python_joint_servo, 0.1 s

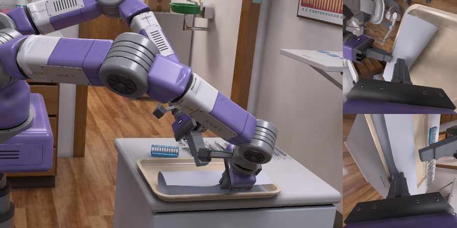R joints 42 64 28 61 -1 66 -25, 544 -275 821, 7 71 -71, 2 71 71, 1. L joints -16 65 13 88 21 12 12, 503 -204 851, 17 -65 -74, -19 72 -67, 0. Torso joints 198. Camera 40 -1381 1308, 29 92 -26, 96 -28 9
right.servo_j([0.733, 1.118, 0.480, 1.060, -0.013, 1.160, -0.441])
right.gripper.move(0.001)
left.servo_j([-0.273, 1.134, 0.225, 1.529, 0.373, 0.210, 0.214])
left.gripper.move(0.000)
torso.move(0.198)

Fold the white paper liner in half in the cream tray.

right.servo_j([0.732, 1.118, 0.480, 1.060, -0.014, 1.160, -0.439])
right.gripper.move(0.000)
left.servo_j([-0.264, 1.142, 0.231, 1.529, 0.370, 0.203, 0.207])
